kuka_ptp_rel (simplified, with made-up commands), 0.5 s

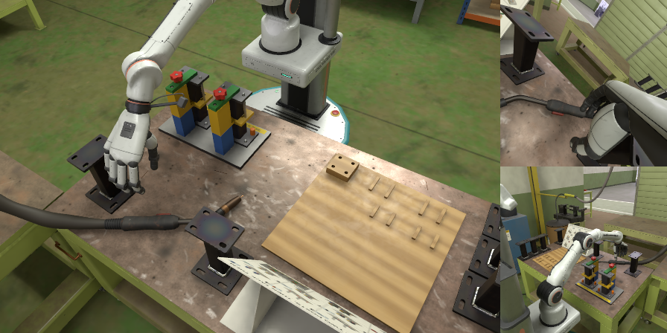R joints -1 47 62 0 41 -30, 870 54 135, -1 -4 -100, 97 23 -2, 66, tips 21 23 177, 30 110 178, 6 110 178, -18 111 173, -39 114 155. Torso joints 342. Base. Camera 1265 733 981, -52 -40 -76, -56 82 -5

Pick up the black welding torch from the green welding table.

PTP_REL {A1 -0.03, A2 12.58, A3 -13.66, A4 9.08, A5 2.67, A6 -18.65}
GRIP(66.0)
